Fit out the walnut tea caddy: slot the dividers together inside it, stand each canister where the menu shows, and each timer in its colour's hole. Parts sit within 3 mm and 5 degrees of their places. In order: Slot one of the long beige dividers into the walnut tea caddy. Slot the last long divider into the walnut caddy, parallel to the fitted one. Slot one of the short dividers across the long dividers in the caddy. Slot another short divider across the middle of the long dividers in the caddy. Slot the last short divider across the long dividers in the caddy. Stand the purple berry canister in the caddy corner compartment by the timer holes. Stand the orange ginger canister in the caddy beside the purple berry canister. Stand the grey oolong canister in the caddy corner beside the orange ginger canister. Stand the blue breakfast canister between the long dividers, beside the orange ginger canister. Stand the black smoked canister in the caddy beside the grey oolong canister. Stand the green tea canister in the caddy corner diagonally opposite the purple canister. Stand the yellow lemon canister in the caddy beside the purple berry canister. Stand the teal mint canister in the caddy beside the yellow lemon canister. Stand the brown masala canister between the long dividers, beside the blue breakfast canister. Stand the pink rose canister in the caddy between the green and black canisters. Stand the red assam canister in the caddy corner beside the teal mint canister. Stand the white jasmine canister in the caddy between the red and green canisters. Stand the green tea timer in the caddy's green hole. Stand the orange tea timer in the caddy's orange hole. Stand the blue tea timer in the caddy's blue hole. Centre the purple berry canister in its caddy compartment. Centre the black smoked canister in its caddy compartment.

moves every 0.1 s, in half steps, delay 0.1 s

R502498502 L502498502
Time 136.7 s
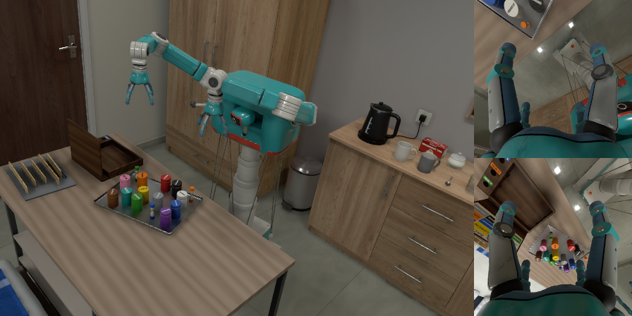C531 R411681668500600500583500444126t500427623i572500623m500572623r428500623e416640740 L494688625500600500418500557126t500573623i573500623m500427623r427500623e563645604

B500500502
L500496502 B501500507
R500496502 L500496502 B502500514
B503500523
R502496500 B505501530
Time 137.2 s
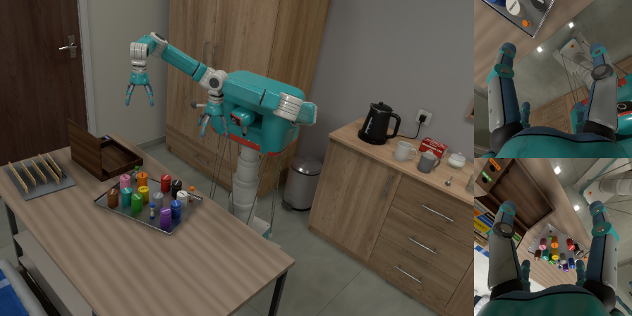C531 R412681663500600500585500447126t500427623i572500623m500572623r428500623e415640735 L496688623500600501416500554126t500573623i573500623m500427623r427500623e566645605

B506502535
B506503539
L502500498 B507505545
B509506550
L502498498 B510508551
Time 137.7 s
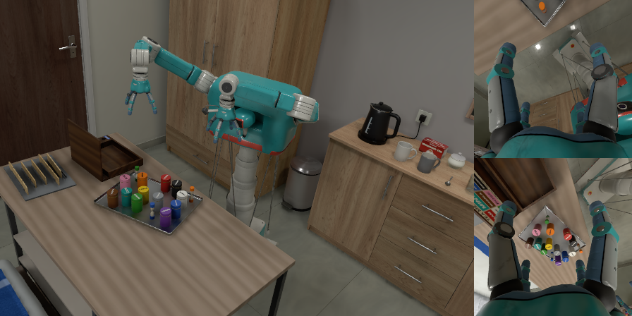C531 R419681638500600499593500462126t500427623i572500623m500572623r428500623e410640709 L510688613500600500408500539126t500573623i573500623m500427623r427500623e582645607

R502498498 B510510554
B511512558
B512514560
B514517563
B516519565
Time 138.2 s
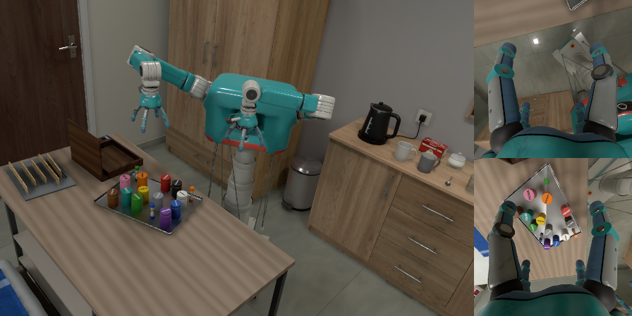C531 R439681602500600499599500488126t500427623i572500623m500572623r428500623e411640668 L533688603500600500401500513126t500573623i573500623m500427623r427500623e604645616

L502498500 B516521562
R500498500 B516523562
B516526561
B516528563
B516531563
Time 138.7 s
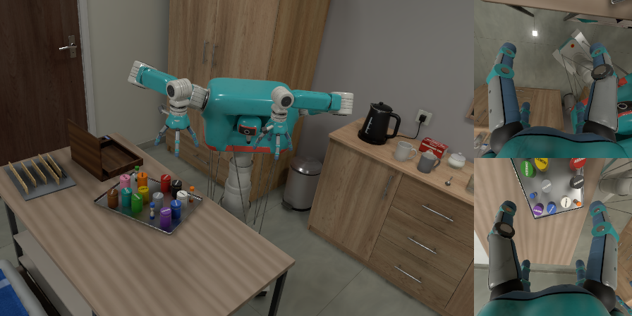C531 R473681567500600500598500519126t500427623i572500623m500572623r428500623e426640621 L562688596499600500402500482126t500573623i573500623m500427623r427500623e625645630

B516533563
B515536561
L502498500 B514538559
R500498502 B514541558
B513544554
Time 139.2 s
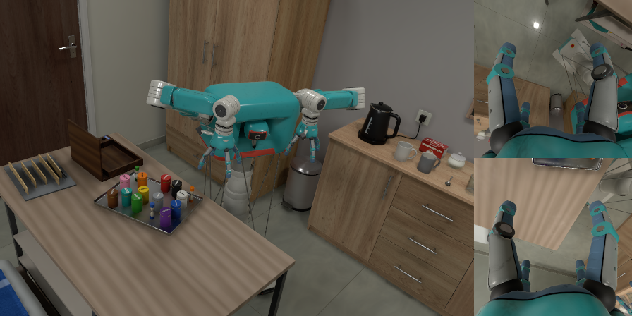C531 R515681543500600500588500548126t500427623i572500623m500572623r428500623e454640581 L591688598499600500411500454126t500573623i573500623m500427623r427500623e642645649

B512546551
B511549547
B510551543
B509553538
B508556533
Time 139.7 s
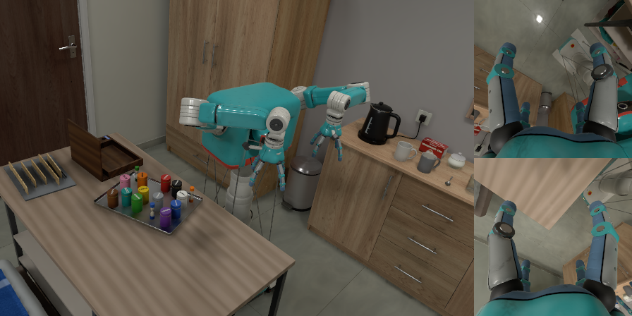C531 R554681533500600500573500568126t500427623i572500623m500572623r428500623e485640554 L614688604499600500426500433126t500573623i573500623m500427623r427500623e650645667

B506558527
B504560522
B503561516
R496496503 B503563509
B502564501
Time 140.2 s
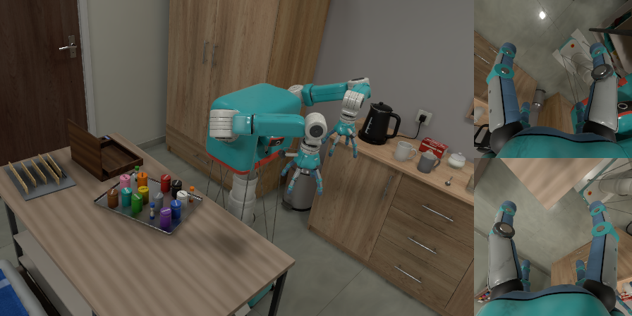C531 R579681531500600500562500578126t500427623i572500623m500572623r428500623e507640542 L628688611499600500437499422126t500573623i573500623m500427623r427500623e653645679

B502566495
B501565501
hold
hold
hold
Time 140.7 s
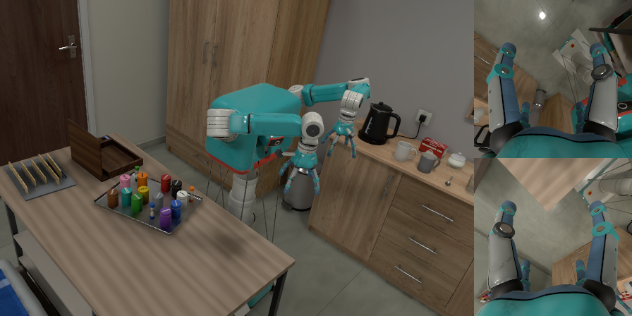C531 R576681532500600500563500578126t500427623i572500623m500572623r428500623e505640543 L626688611499600500436500423126t500573623i573500623m500427623r427500623e653645678

hold
R498498500
hold
hold
L496496503
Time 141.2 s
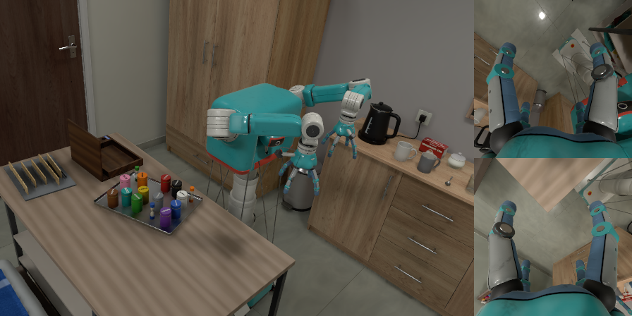C531 R571681531501600500565500576126t500427623i572500623m500572623r428500623e501640545 L623687609500600500433500425126t500573623i573500623m500427623r427500623e653645675

hold
hold
B498501488
B489502479
B482500498
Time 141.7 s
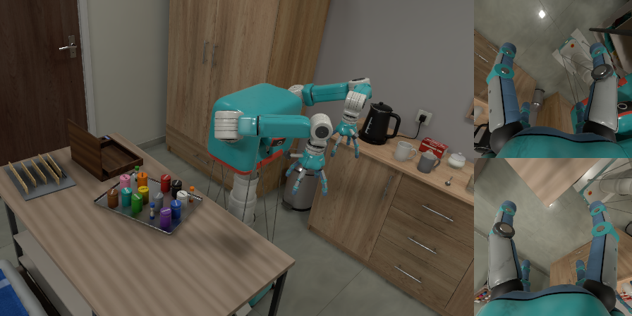C531 R579682534500600500560500580126t500427623i572500623m500572623r428500623e508640544 L627688614499600500439500421126t500573623i573500623m500427623r427500623e651645684

B475501490
B464498515
B455497516
B446498513
B438498510
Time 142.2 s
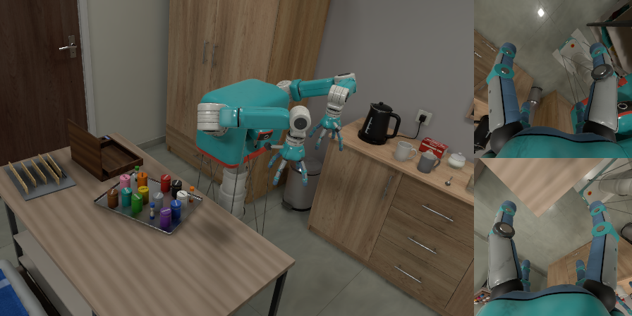C531 R560681548500600500562500578126t500427623i572500623m500572623r428500623e488640558 L609688627499600500437499423126t500573623i573500623m500427623r427500623e635645695

B434498511
B433498510
B434498509
B436498509
B441498508
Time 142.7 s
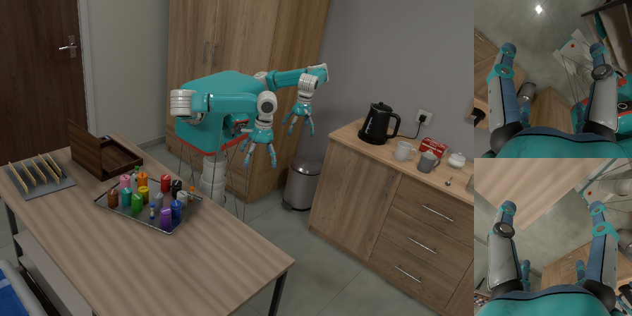C531 R535681570500600500560500580126t500427623i572500623m500572623r428500623e463640579 L582688650499600500438500421126t500573623i573500623m500427623r427500623e607645718

B448499506
B458499505
B468499505
B479499504
B490499502
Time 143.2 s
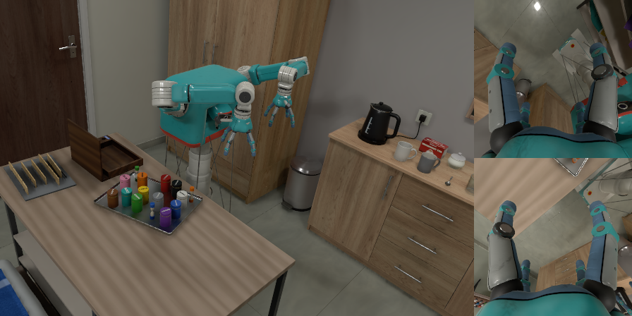C531 R521681583500600500559500581126t500427623i572500623m500572623r428500623e449640590 L567688664500600500440500420126t500573623i573500623m500427623r427500623e590645732

hold
hold
hold
hold
hold
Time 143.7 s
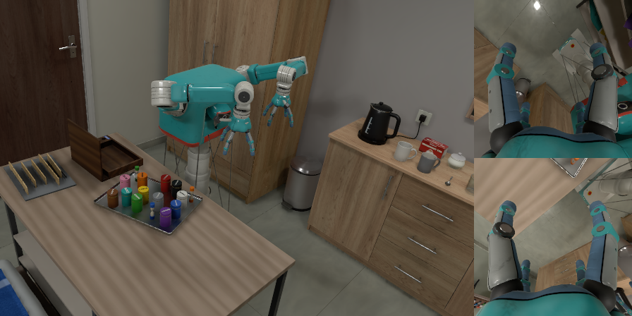C531 R520681583500600500559500581126t500427623i572500623m500572623r428500623e449640591 L566688665499600500440500420126t500573623i573500623m500427623r427500623e590645733

hold
hold
hold
hold
B498500500
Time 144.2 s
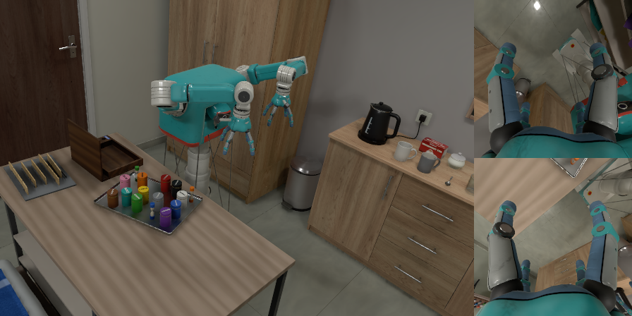C531 R520681583500600500559500581126t500427623i572500623m500572623r428500623e449640591 L566688664499600500440500420126t500573623i573500623m500427623r427500623e590645733

B493500499
B485500498
B476500497
B467500495
B459500493
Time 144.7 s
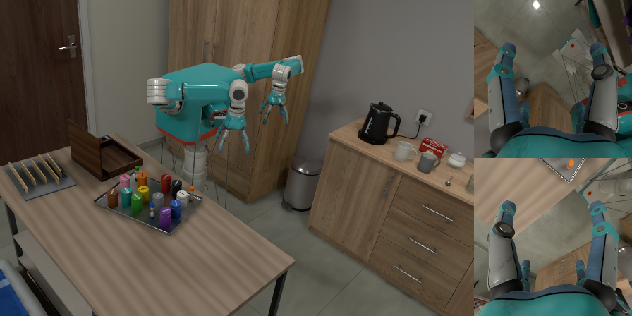C531 R513681589500600500559500581126t500427623i572500623m500572623r428500623e441640597 L558688670499600500440500420126t500573623i573500623m500427623r427500623e582645739

B453501491
B447501489
B440500490
B436500491
B433500489
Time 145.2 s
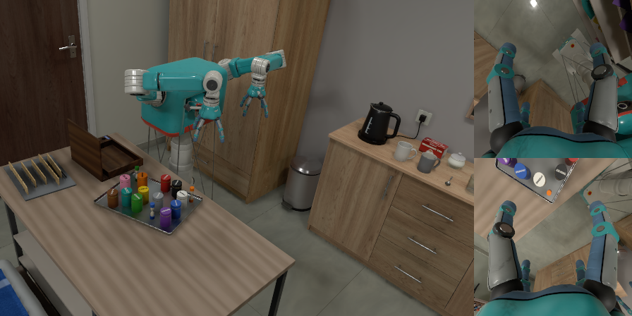C531 R486681606500600500561500579126t500427623i572500623m500572623r428500623e414640616 L534688687499600500438500422126t500573623i573500623m500427623r427500623e559645754

B429500488
B428500488
B429500487
B431501486
B433501485
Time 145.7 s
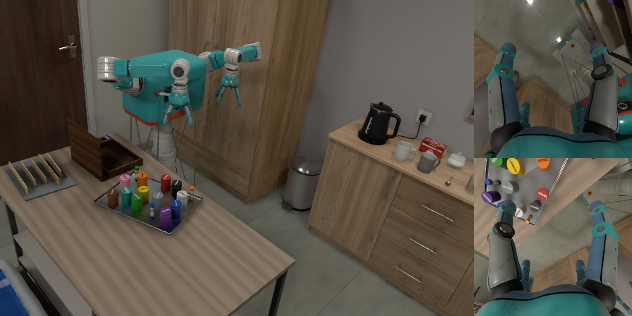C531 R453681629500600500563500578126t500427623i572500623m500572623r428500623e382640641 L503688708499600500436500423126t500573623i573500623m500427623r427500623e530645776

B436500487
B440500488
B445500486
B452501486
B460500487
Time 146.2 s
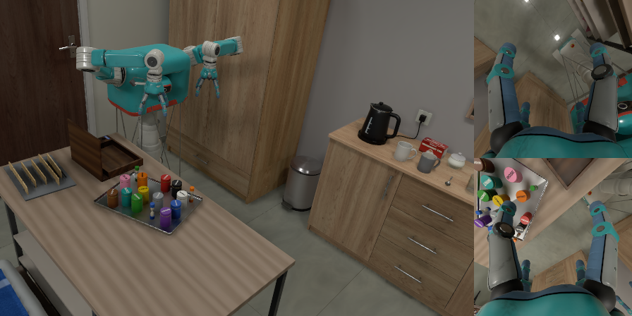C531 R426681649500600500565500576126t500427623i572500623m500572623r428500623e356640661 L478688727500600500434500425126t500573623i573500623m500427623r427500623e507645793

B467500489
B475500490
B483500490
hold
hold
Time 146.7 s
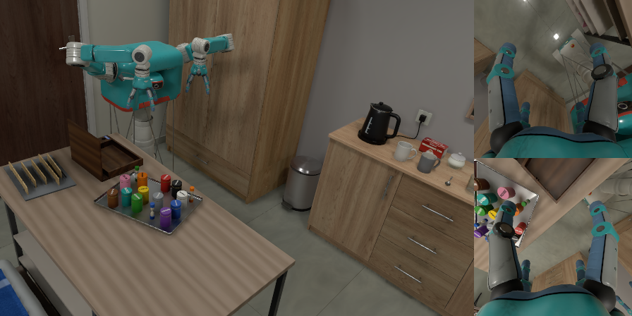C531 R415681656500600500566500575126t500427623i572500623m500572623r428500623e345640670 L468688733500600500433500426126t500573623i573500623m500427623r427500623e498645799

hold
hold
hold
hold
hold
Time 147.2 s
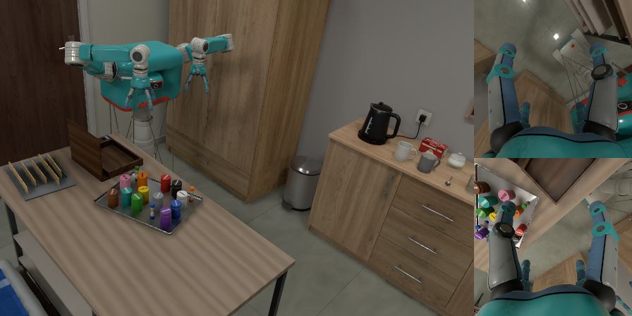C531 R415681656500600500566500575126t500427623i572500623m500572623r428500623e344640670 L468688733499600500432500426126t500573623i573500623m500427623r427500623e498645798

hold
hold
hold
R500502482500492500500t500507500i493500500m500493500r507500500 B500500500
R501506464500484500500t500512500i488500500m500488500r512500500
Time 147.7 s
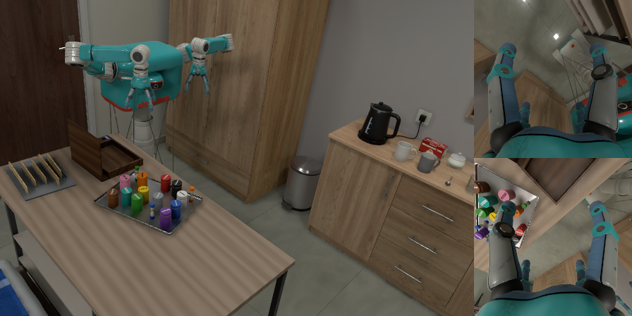C531 R415681654500600500565500576126t500429623i571500624m500571624r429500624e345640670 L468688733499600500432500426126t500573623i573500623m500427623r427500623e498645798

R502508455500482500500t500511500i489500500m500489500r511500500
R502508453500480500500t500509499i490500499m500490499r510500499
R499510446500476500500t500506500i489500500m500489500r511500500
R497514434500472500500t500505500i489500500m500489500r511500500
R494518422500468500500t500505500i488500500m500488500r512500500
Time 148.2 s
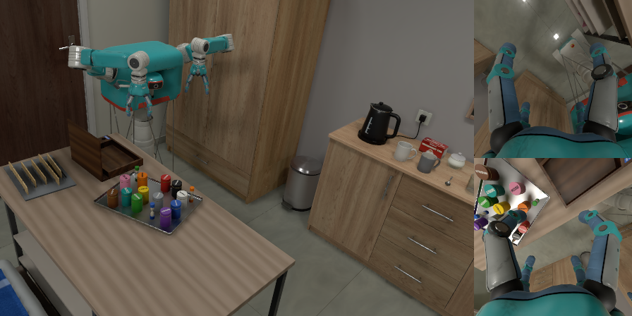C531 R415685640500600500548500588096t500444623i553500623m500553623r447500623e350644668 L468688732499600500432500426126t500573623i573500623m500427623r427500623e498645798

R491518414500464498500t500506500i489500500m500489500r511500500
R484518413498462498500t500508500i489500500m500489500r511500500
R476520414498462500500t500509500i488500500m500488500r512500500
R467520418498462500500t500509500i488500500m500488500r512500500
R459522421500462500500t500508500i488500500m500488500r512500500
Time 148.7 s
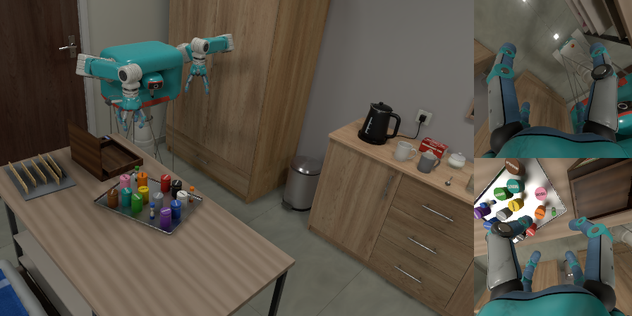C531 R411691617500600500515500599068t500455623i536500624m500536624r464500624e359651666 L468688732499600500432500426126t500573623i573500623m500427623r427500623e498645798

R450522426500462498500t500512500i487500500m500487500r513500500
R441522433498462498500t500512500i487500500m500487500r513500500
R430520443498462500500t500512500i488500500m500488500r512500500
R423520452498462500500t500513500i494500500m500494500r506500500
R418522463500462500500t500513499i495500499m500495499r505500499
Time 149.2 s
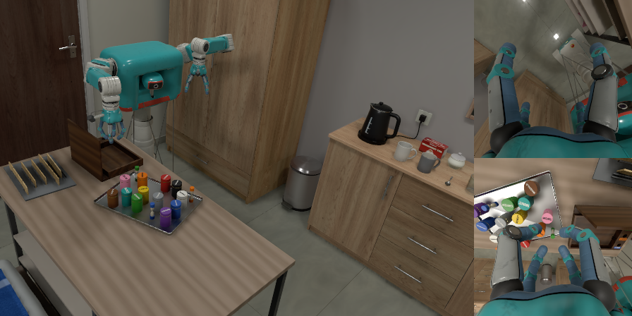C531 R395697599500600500481500598034t500472623i520500624m500520624r480500624e366659664 L468688732499600500432500426126t500573623i573500623m500427623r427500623e498645798

R411524470500462500500t500504499i493500498m500493498r507500498
R408524478500462500500t500511495i479500490m500479490r521500490
R407524484498460500500t500502500i497500499m500497499r503500499
R408526490498462500500t500510496i490500494m500490494r510500494
R408528494500462500500t500498503i510500504m500509504r490500504
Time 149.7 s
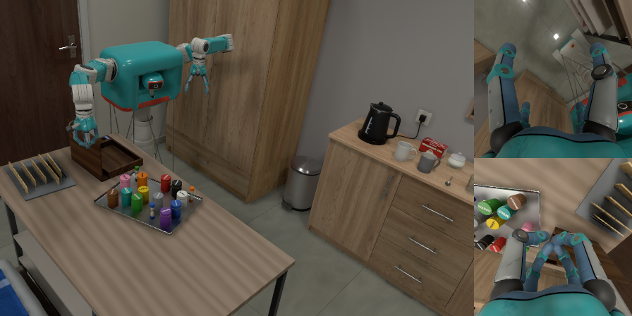C531 R371705593500600500448500586012t500484621i509500620m500509620r491500620e348662662 L468688732499600500432500426126t500573623i573500623m500427623r427500623e498645798

R409528498500462498500t500501500i501500500m500501500r499500500
R407528502500462498500t500497503i509500504m500508504r491500504
R408530506500464500500
R410532508500464500500m500505502
R409534510500462500500
